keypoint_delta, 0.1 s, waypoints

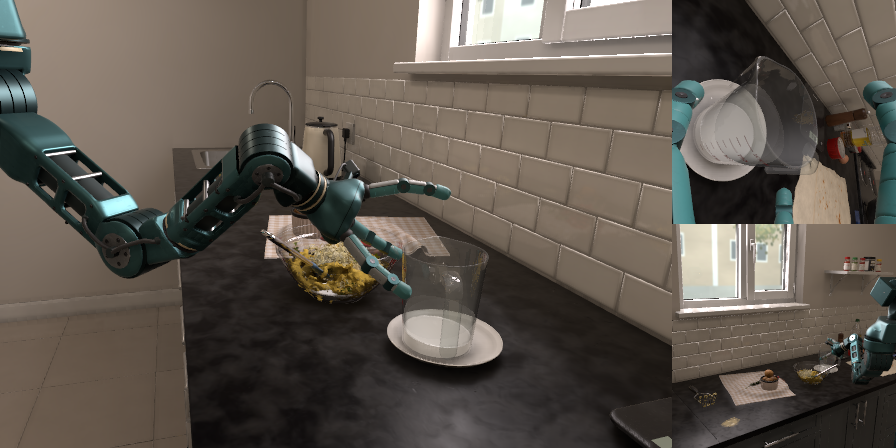R 114 226 681, 91 41 -4, 16 -46 -87, 148, tips 0 -85 152, 73 42 152, -73 42 153. Camera 385, 1 28 96, 100 -3 0

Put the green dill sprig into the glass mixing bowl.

R498492500500498496500502504t500503500i497499500m503499500
